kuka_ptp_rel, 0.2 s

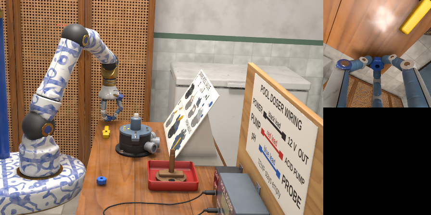R joints -28 24 20 100 -9 58 -117, 391 315 869, 0 0 -100, -98 21 0, 25, tips 0 -20 146, 17 10 146, -18 10 146. Torso joints 407. Camera -85 -1486 1507, 36 89 -30, 93 -36 6

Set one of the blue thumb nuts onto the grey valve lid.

PTP_REL {A1 2.05, A2 -3.31, A3 -0.58, A4 0.58, A5 1.60, A6 2.34, A7 0.68}
GRIP(10.3)
SET_thumb({thumb_x 0.0, thumb_y 2.0, thumb_z -0.6})
SET_index({index_x -0.1, index_y -0.9, index_z -1.1})
SET_middle({middle_x 0.0, middle_y -1.0, middle_z -1.0})
